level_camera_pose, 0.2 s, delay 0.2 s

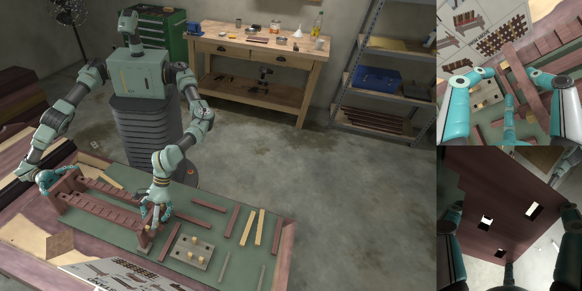R -636 846 655, 94 -1 -35, -1 -100 1, 142, tips 0 -82 145, 76 43 143, -76 43 142. L -217 811 479, -19 87 -46, -93 -1 37, 61, tips 0 39 147, 33 -19 147, -33 -19 147. Base. Camera 969, 2 67 74, 100 -3 0
R341712414594499465499400501142t500500500i500500500m500500500 L446703370481587454407499537061t500500500i500500500m500500500 B500500500

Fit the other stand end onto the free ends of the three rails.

R342712414594499465500400501141t500537506i456475508m544476508 L449703369482587453407500535045t500473491
